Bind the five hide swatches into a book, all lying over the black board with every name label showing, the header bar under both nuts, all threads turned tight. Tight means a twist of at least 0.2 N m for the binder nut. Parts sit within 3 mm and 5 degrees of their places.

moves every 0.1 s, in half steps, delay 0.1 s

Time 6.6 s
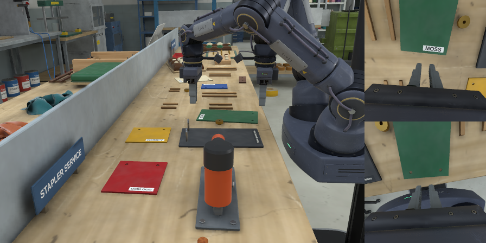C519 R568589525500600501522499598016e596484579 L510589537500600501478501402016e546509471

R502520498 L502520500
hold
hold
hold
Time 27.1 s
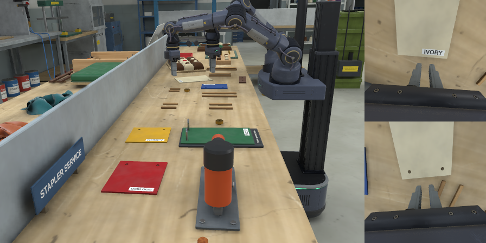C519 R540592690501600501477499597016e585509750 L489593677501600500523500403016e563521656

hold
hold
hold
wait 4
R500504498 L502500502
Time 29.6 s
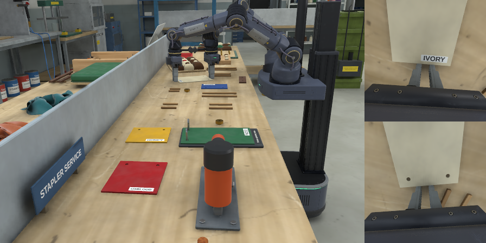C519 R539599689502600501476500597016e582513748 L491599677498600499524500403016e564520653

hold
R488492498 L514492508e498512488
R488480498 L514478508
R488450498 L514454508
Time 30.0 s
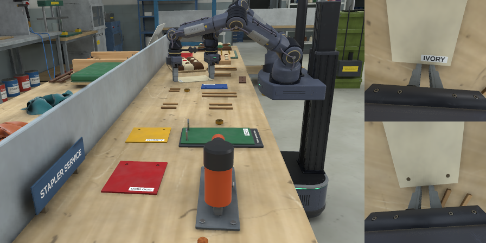C519 R539599689502600501476500597016e583513747 L491597677498600499524500403016e564522651

R488420500 L514428508
R488390500498502506500 L514398510
R490372500 L514378510
R488358498 L514364510
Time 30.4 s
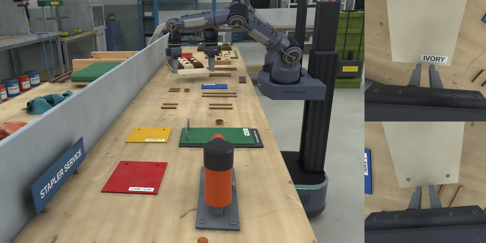C519 R539586689503600501476500597016e585510748 L491585677498600499524500403016e566518652

R490358500 L514362510
R490372500 L514376510
R490404502 L516406510
R490438500 L514442510
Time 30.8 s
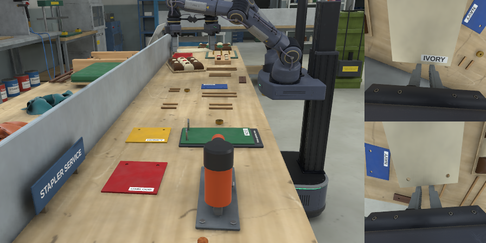C519 R539557689502600501477500597016e590505746 L491556677498600499524500403016e566514661

R488472500 L514474510
R490490500
hold
hold
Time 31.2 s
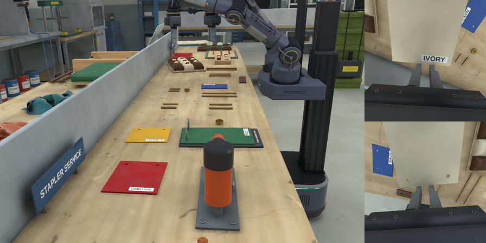C519 R539552689503600501476500597016e591506745 L491551677498600499524500403016e566515663

B495500500
B484500501
B473500502
B472500502
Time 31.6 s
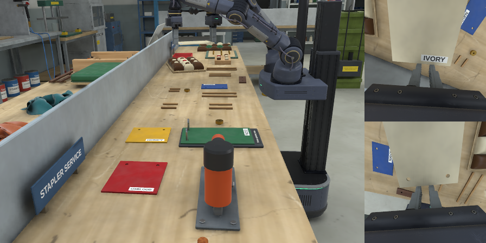C519 R544552688503600501476500597016e596505744 L496551676498600499524500403016e572514662

B483500501
B495502500
L504506510 B501505500
B501510500
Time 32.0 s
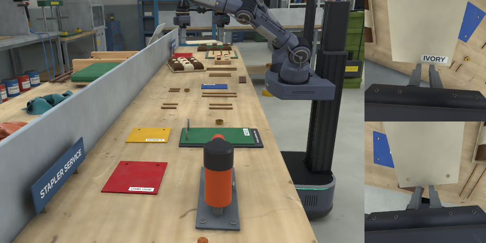C519 R548552687503600501476500597016e600506742 L500551675498600499524500403016e576515661

B500516500
B500521500
B500526500
B500530500
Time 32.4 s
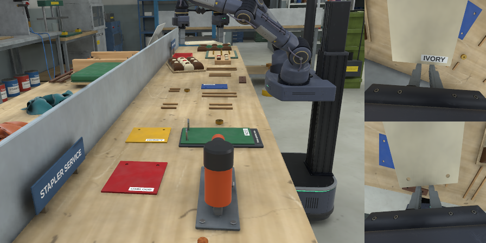C519 R548552678502600501476500597016e600506734 L500551667498600499524500403016e575514653

B500535499
B500539500
B500543500
B500547500
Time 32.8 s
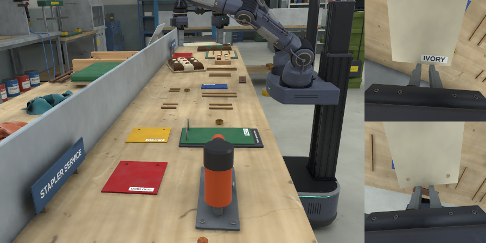C519 R546552663502600501476500597016e598506719 L498551651498600499524500403016e573514637

B500552499
B500555500
B500558500
B500563500
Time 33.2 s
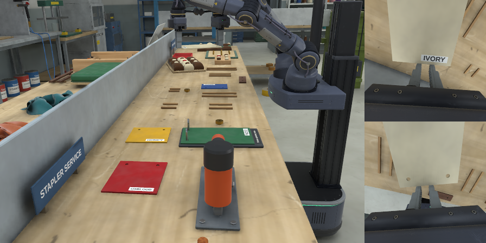C519 R544552641502600501476500597016e595506697 L496551629498600499524500403016e571514615

B500566499
B500568499
B500570499
B500573500
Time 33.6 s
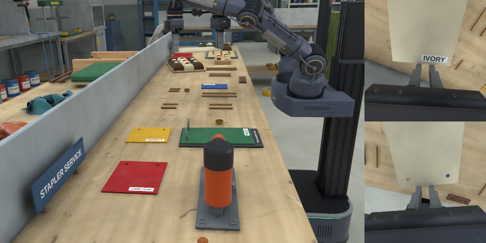C519 R540552614503600501476500597016e592506670 L492551602498600499524500403016e567514588

B500576500
B500576500
B500576499
B500578499
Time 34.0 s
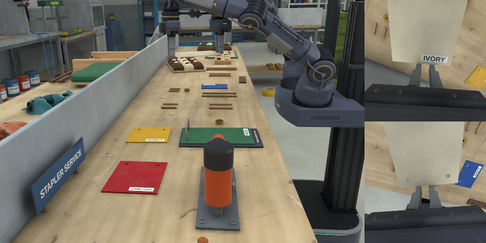C519 R537552582503600501476500597016e589506638 L489551571498600499524500403016e564514556

B500578500
B500580500
B501580500
B501580499
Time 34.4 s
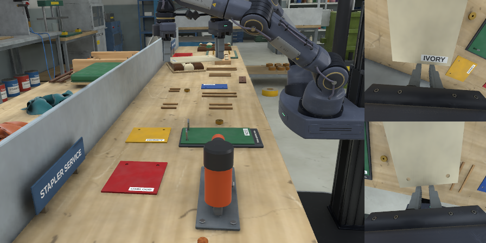C519 R533552550502600501477500597016e585506606 L485551539498600499524500403016e560514524

B500578500
B500577499
B500578499
B500575500
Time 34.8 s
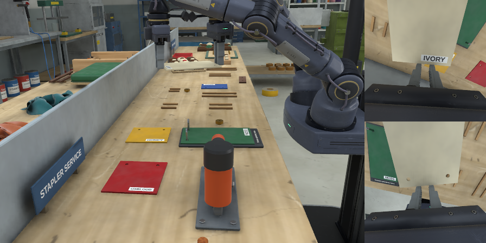C519 R529552518502600501477499597016e581506574 L481551507498600499524500403016e556514493

B500574500
B500571500
B500568499
B500568499
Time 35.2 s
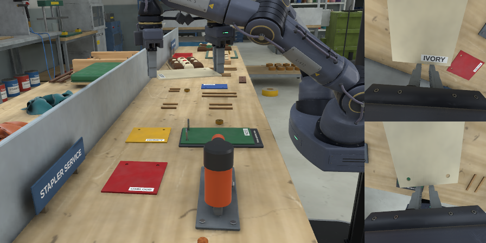C519 R525552489503600501477500597016e577506545 L477551478498600499524500403016e552514463

B500564499
B500561500
B500557500
B500553500
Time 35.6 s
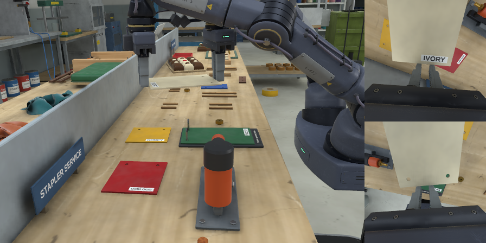C519 R522552464503600501477499597016e574506520 L474551453498600499523500403016e549514438

B500549500
B500545500
B500541500
B500537500
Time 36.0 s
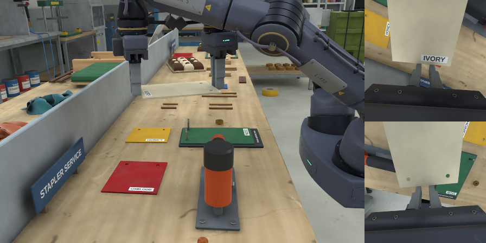C519 R520552445503600501477499597016e572506501 L472551434498600499523500403016e547514419

B500533500
B500527499
B500522500
B500518500
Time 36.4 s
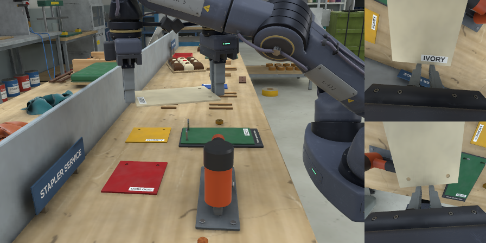C519 R518552434503600501477499597016e571506489 L470551423498600499523500403016e545514408

B500513500
B500508500
B502503500
B510501500
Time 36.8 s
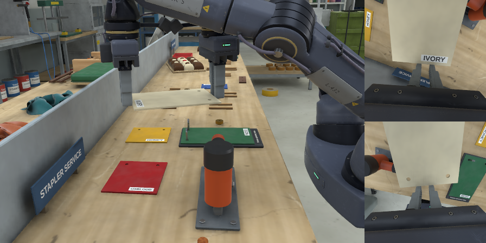C519 R518552430502600501477499597016e570506485 L470551419498600499523500403016e544514404

B522500500
B529500500
B524500500
hold
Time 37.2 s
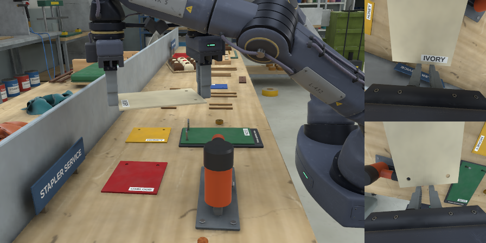C519 R507552431503600501477500597016e560506486 L459552420498600499523500403016e535515405

R498492500
hold
hold
hold
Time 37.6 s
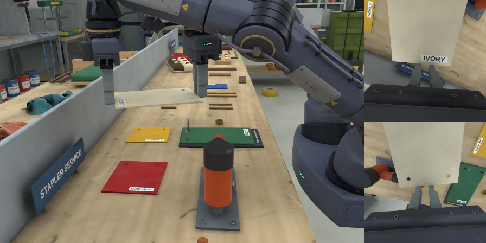C519 R508551431502600501477499597016e560506486 L460551420498600499523500403016e535514405

hold
hold
hold
hold
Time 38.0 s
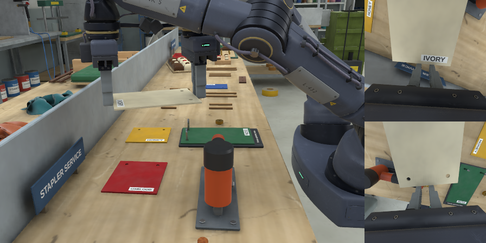C519 R508552431503600501477500597016e560506486 L460551420498600499523500403016e535514405

R492498520498488506500 L524502508502488496500
R497502540498474506500 L536504508502474496500
R501504564496458506500 L552506509502460496500
R499506576496450506500 L562508513502450494500
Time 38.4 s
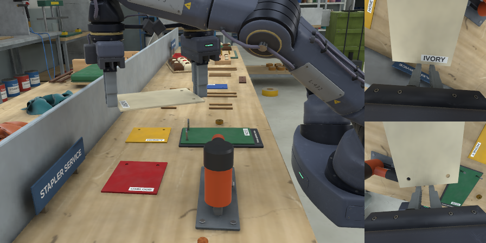C519 R509552436502600501466499594016e561503491 L462552419497600499535500406017e537512402

R497508582496444506500 L570510517502442494500
R495508578496442504500 L572512519504442494500
R491508574496442504500 L576512523504442496500
R489508570496440504500 L580510527504442496500
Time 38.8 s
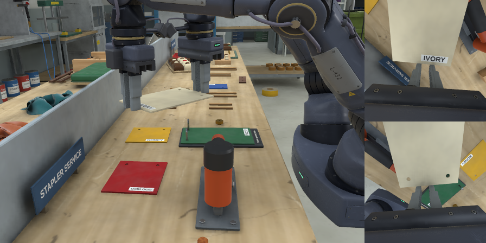C519 R510555455502600501428501570016e564496510 L475555420498600498572500431017e550500394

R489508562496442504500 L582508533504444496500
R489508558496442504500 L583510537504444496500
R489508550496442504500 L583510541504444496500
R489508548494440504500 L585510545504442498500
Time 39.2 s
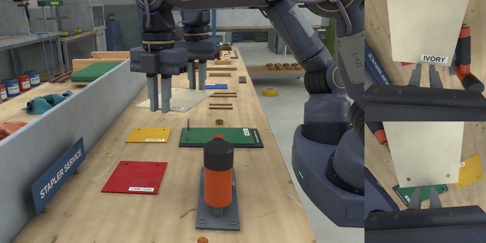C519 R508558469502600502407501536016e565495521 L490557423499600497594500465017e562493392

R487508542494440504500 L585510551506442498500
R488508536496442502500 L583508555506444498500
R488508528496442502500 L581508559504444500500
R490508524496440500500 L581510563504442500500
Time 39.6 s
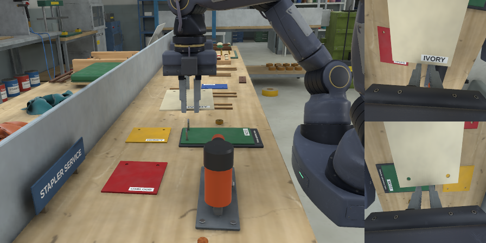C519 R505560480500600502400501496016e565496528 L507560430500600497600501505017e573488392

R492508520494440500500 L581510569504442500500
R494508516494440500500 L575508573506442502500
R496510510494440500500 L573508577506442502500
R500510504496440500500e488516522 L569508579506442502500
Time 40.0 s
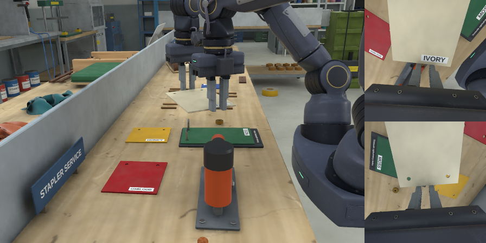C519 R502562486500600501410500457016e564498533 L523563442501600497590501544017e579485393

R504510500496438498500 L567508583504440502500
R508510498496438498500 L563506587504440504500
R512510496496438498500 L557508591506440504500
R516510492496440496500 L551508589506440506500
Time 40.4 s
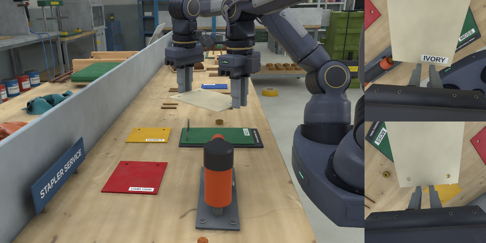C519 R501565489498600501435500424016e563501537 L538565456502600497565501576017e580484397

R522510490496440496500 L545508591504440506500
R528514490496440496500 L541508593504440506500
R534520490498438496500 L535518596504440506500
R536534488498440494500 L529530590504442506500
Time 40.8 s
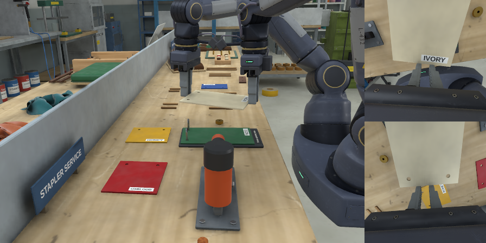C519 R502568489497600500470499405016e563502540 L549568473503600497530502595017e576483407

R534556490498456494500 L515552568504456506500
R530572492498472492500 L503566542504472508500
R524568494 L492564518504486508500
R520552496500494494500 L488546506
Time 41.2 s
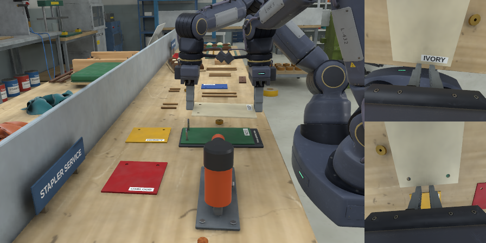C519 R504580488498600499491499400016e560506543 L554581483502600498509502600017e571485418

R518526496 L486522502
R520510498 L486506500
hold
R518502498
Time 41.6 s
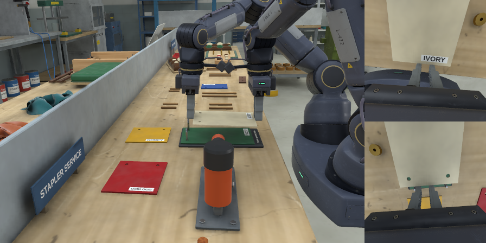C519 R505583488497600499491499400016e560506543 L554584483502600498509501600017e570485419

R514502496 L482496500
R500504496 L466496500
R484508494500496492500 L452498503500496506500
R476508494 L444500503
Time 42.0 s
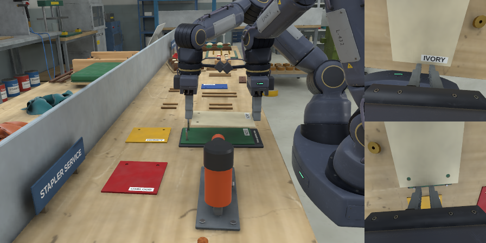C519 R501584488497600499492499400016e558508542 L550584483502600498508501600017e569486420

R480508494500496494500 L446500501500496506500
R492508494 L458500499502496506500
R504508496502496494500 L472502500
R512510496 L480506500
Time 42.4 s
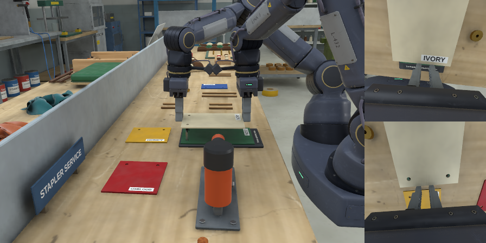C519 R496585487497600499493499400016e554511540 L545585484503600498507501600017e566487421

R516512498 L482508500
R518514498 L484508498
R518512498 L484508498
R518508498
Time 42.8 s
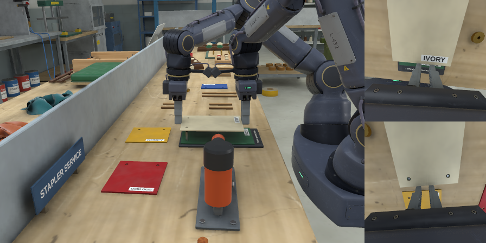C519 R495588487497600499493499400016e553512540 L545588484503600499507501600017e565488421

L484500500
hold
hold
R518506498500498494500 L484500500
R518510496 L486504500
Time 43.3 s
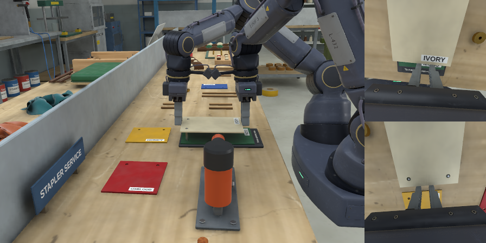C519 R495588488497600499493499400016e553512540 L545588484503600499507501600017e565488422

R518520498 L486514500e490506504
R518526498 L486520498
R518532498 L484526498500498506500
R518530498 L486524498
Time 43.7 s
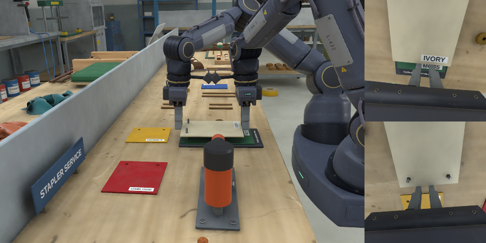C519 R495593487497600499493499400016e552513540 L545593484503600498507501600017e563489423

R518522498e490516504 L486518500
R518512498 L484510500
R518506498
hold
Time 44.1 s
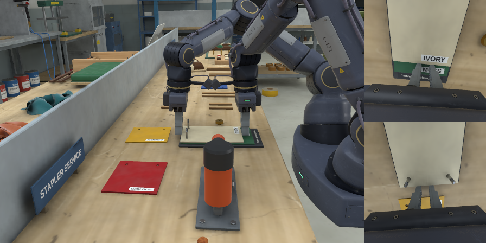C519 R495596488497600499493499400016e551515541 L545596484503600498507502600017e562490425

hold
hold
R512502498 L490496500
R506502498 L496496500
R502500498 L500498498
